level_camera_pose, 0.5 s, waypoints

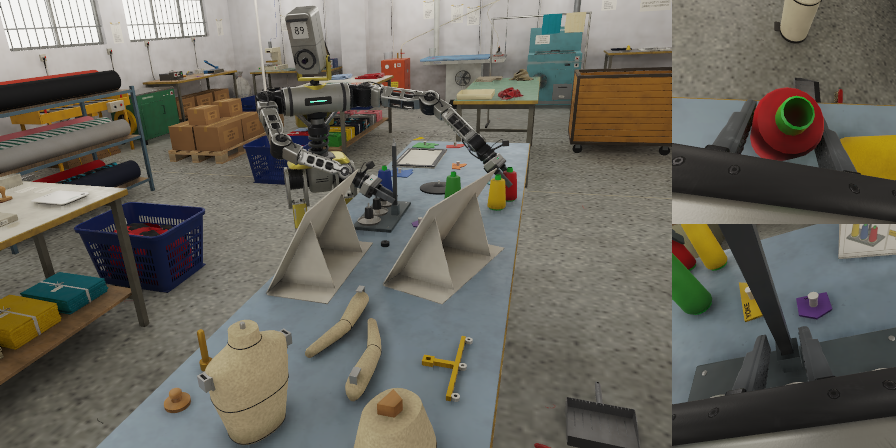R 179 632 1829, 83 47 -32, -36 0 -93, 32. L 670 634 1952, 60 71 -37, -53 0 -85, 59. Base. Camera 712, -2 37 93, 100 6 0
R545658707583547468464500407032 L668659738560571463447500415059 B500500500

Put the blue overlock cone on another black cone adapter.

R537646719583551476472500404032 L666639738571565471462500407049
